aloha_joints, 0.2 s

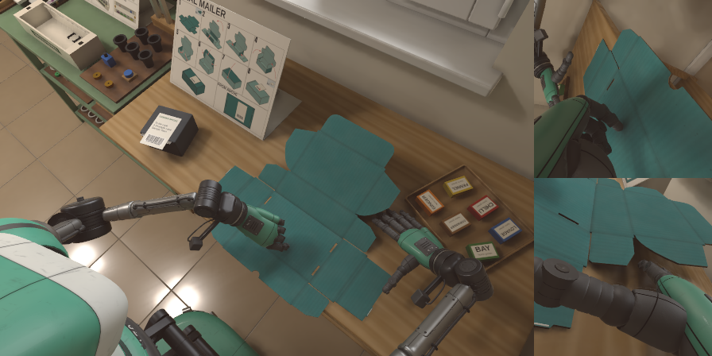R joints 60 23 -16 41 73 -81 -82, 637 -249 -22, 5 16 -98, 33 93 17, 96, tips 122 1 31, 27 144 97, 5 153 102, -18 145 98, -39 125 83. L joints 36 32 -43 116 48 -66 -42, 464 13 17, 39 1 -92, -5 100 -1, 49, tips 14 -2 124, 15 -90 126, 6 -44 73, -10 -40 65, -21 -39 58. Torso joints 204. Base. Camera 257 -258 870, 33 39 -86, 66 -75 -9
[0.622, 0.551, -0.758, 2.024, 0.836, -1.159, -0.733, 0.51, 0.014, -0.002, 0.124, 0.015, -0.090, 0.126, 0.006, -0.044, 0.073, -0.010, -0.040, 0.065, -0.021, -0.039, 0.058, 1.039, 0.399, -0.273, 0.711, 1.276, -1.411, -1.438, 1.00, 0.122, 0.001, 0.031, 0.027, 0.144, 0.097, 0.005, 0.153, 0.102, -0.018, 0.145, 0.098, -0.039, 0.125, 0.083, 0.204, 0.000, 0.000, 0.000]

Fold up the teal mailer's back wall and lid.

[0.618, 0.550, -0.761, 2.005, 0.839, -1.149, -0.744, 0.32, 0.016, -0.016, 0.125, 0.016, -0.077, 0.126, 0.006, -0.044, 0.070, -0.010, -0.040, 0.062, -0.020, -0.039, 0.056, 1.095, 0.338, -0.287, 0.617, 1.270, -1.396, -1.485, 1.00, 0.122, 0.001, 0.031, 0.027, 0.143, 0.096, 0.005, 0.154, 0.102, -0.017, 0.144, 0.098, -0.039, 0.124, 0.084, 0.204, 0.000, 0.000, 0.000]
